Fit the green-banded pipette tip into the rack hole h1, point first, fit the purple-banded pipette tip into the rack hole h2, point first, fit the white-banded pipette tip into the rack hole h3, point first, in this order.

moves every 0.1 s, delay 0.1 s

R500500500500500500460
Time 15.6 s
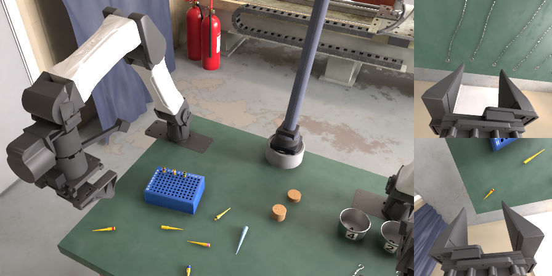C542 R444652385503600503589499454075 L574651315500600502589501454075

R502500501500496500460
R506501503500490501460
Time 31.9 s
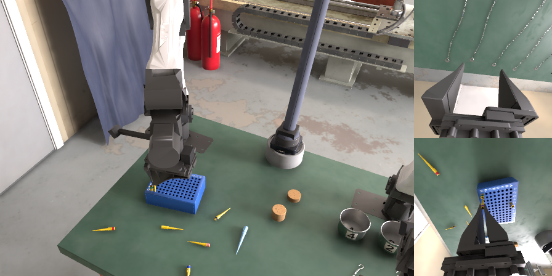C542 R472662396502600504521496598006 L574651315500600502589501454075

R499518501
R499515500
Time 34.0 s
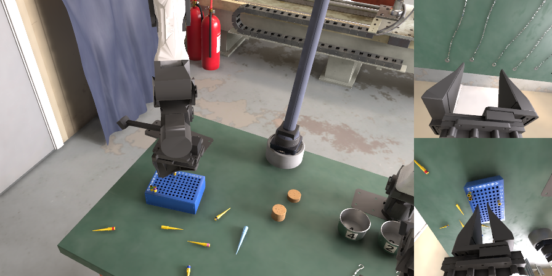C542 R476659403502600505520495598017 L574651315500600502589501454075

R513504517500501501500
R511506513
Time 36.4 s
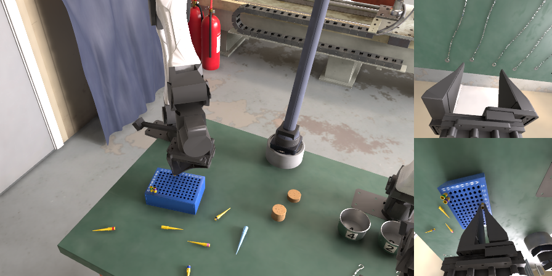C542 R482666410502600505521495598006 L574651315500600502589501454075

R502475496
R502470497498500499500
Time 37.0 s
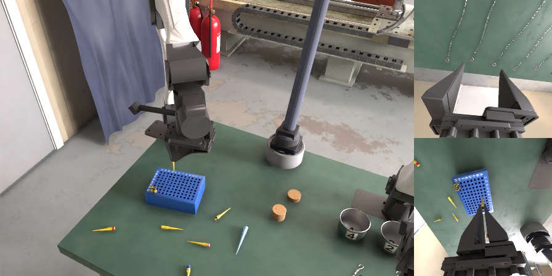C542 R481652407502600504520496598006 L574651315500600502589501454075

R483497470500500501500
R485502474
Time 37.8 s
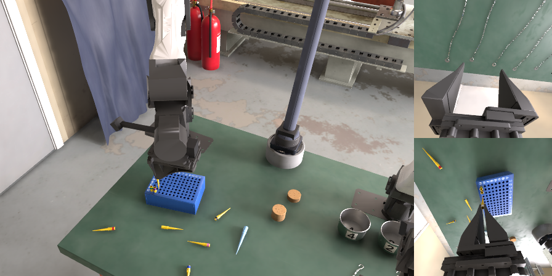C542 R474655395502600505520495598006 L574651315500600502589501454075

hold
hold
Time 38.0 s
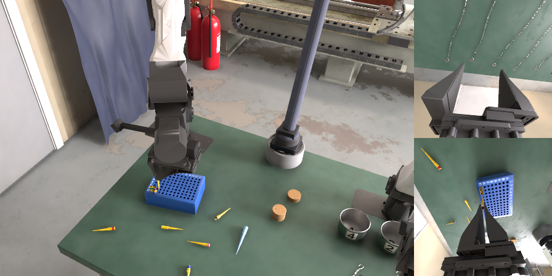C542 R474656395502600505520495598006 L574651315500600502589501454075

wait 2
R500506501501499500500
R501509500500498500500
R500512500
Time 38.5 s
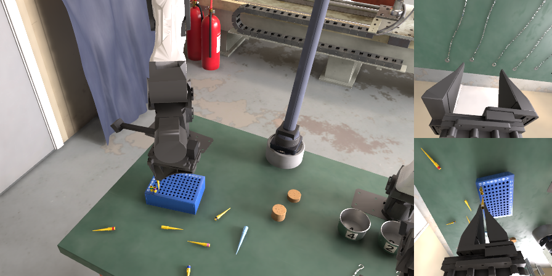C542 R474656395502600505520495598006 L574651315500600502589501454075

R500513500
R500512500
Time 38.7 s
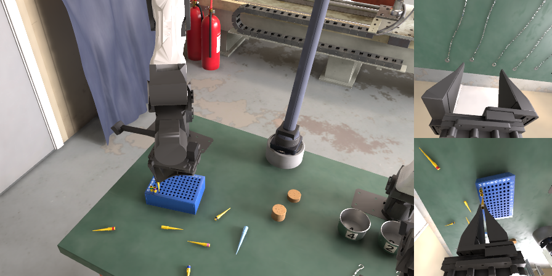C542 R474658395502600505519495598006 L574651315500600502589501454075

R499510500500499500500
R500507500
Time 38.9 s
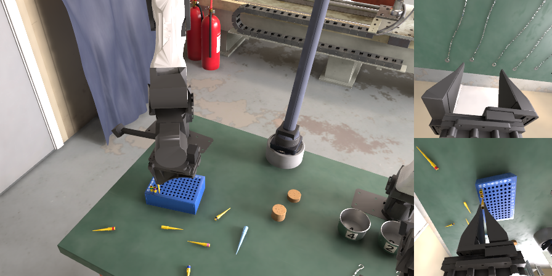C542 R474660395502600504519495598006 L574651315500600502589501454075

hold
hold
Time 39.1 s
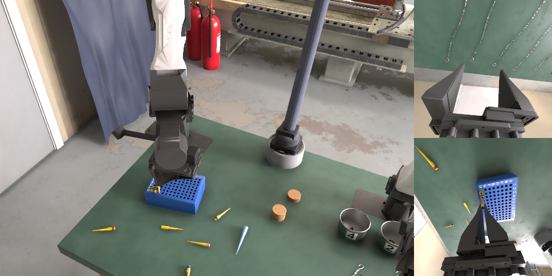C542 R474661395502600504519496598006 L574651315500600502589501454075

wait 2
R499508502
R499514502502500501500
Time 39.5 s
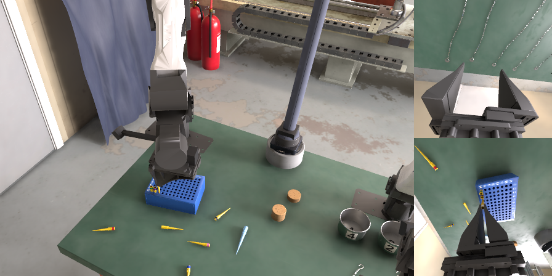C542 R474661395502600504519496598006 L574651315500600502589501454075

R499517502
R498516500
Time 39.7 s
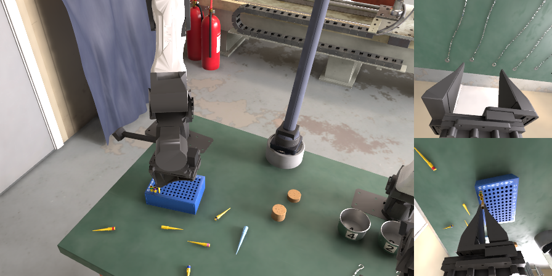C542 R474663396502600505518495598006 L574651315500600502589501454075

R499514500
R499511501
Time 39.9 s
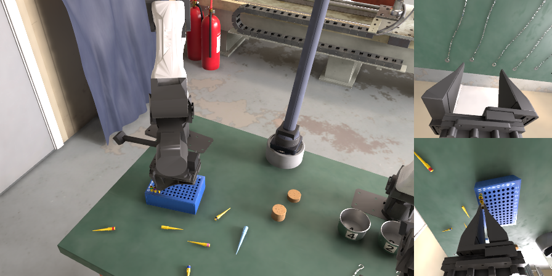C542 R474665395502600505519495598006 L574651315500600502589501454075

R499508502
R499506502501500501511
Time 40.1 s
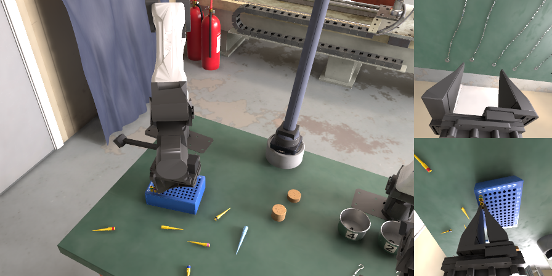C542 R474667395502600505519495598006 L574651315500600502589501454075

hold
hold
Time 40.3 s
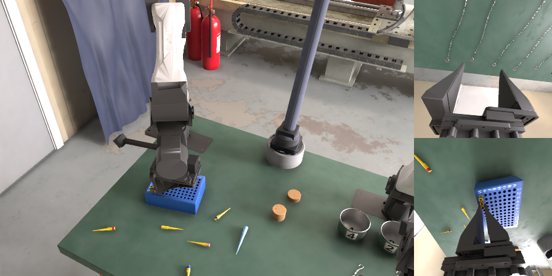C542 R474667395501600505519495598017 L574651315500600502589501454075

hold
hold
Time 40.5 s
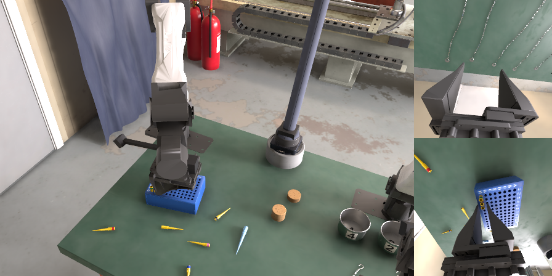C542 R474667395501600505519495598017 L574651315500600502589501454075

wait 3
R500496501500500500500
R500486500499500500500
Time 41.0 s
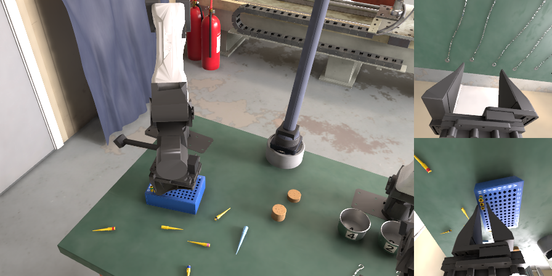C542 R474667395501600505519495598017 L574651315500600502589501454075

R499477499
R498470496497500501540
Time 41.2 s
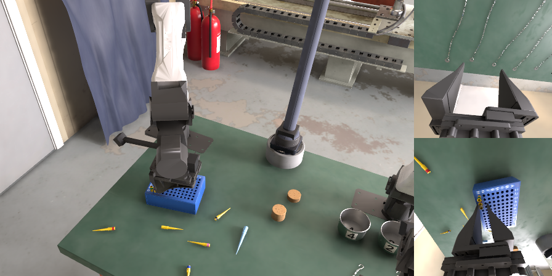C542 R474665396502600507519493598017 L574651315500600502589501454075

R499464496497500500540
R499460498498500500540
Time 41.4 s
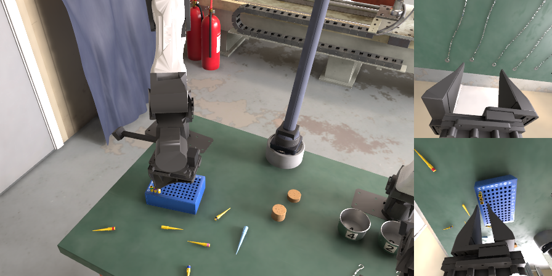C542 R474660396501600506519494598030 L574651315500600502589501454075

R500462500498500500534
R499467502499500500500
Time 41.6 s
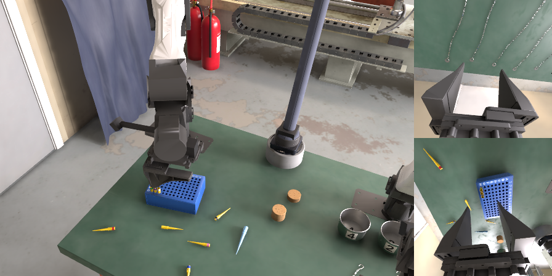C542 R474653396501600505519495598069 L574651315500600502589501454075

R499475502
R500483500
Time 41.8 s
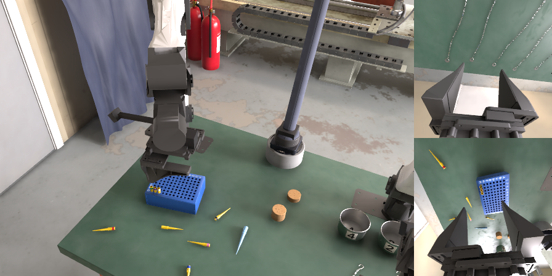C542 R473648396501600505519494598075 L574651315500600502589501454075

R499490499
hold
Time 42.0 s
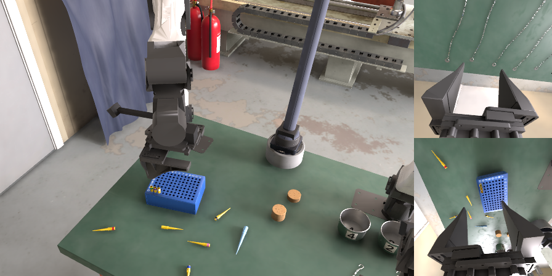C542 R473646396501600505519494598075 L574651315500600502589501454075

hold
R500496499
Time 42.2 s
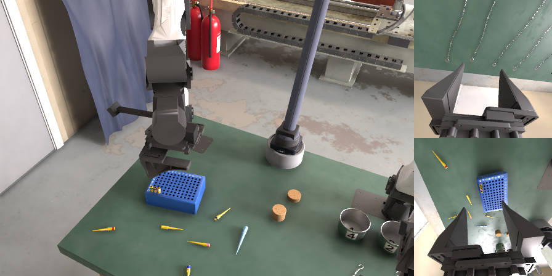C542 R473646396501600505519495598075 L574651315500600502589501454075

hold
hold
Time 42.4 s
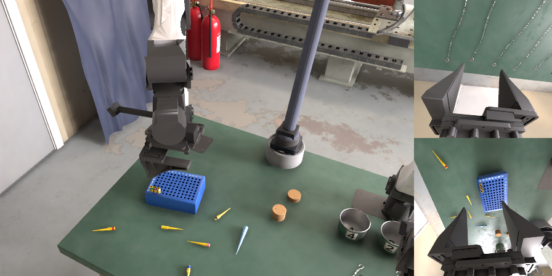C542 R474646396501600505519495598075 L574651315500600502589501454075

hold
hold
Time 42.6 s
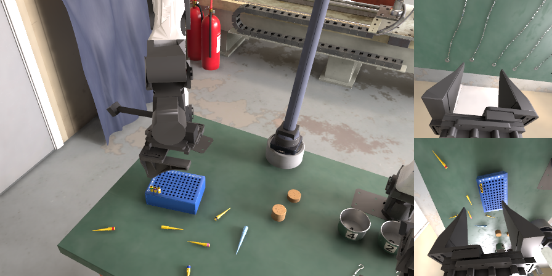C542 R473646396501600505519495598075 L574651315500600502589501454075

hold
hold
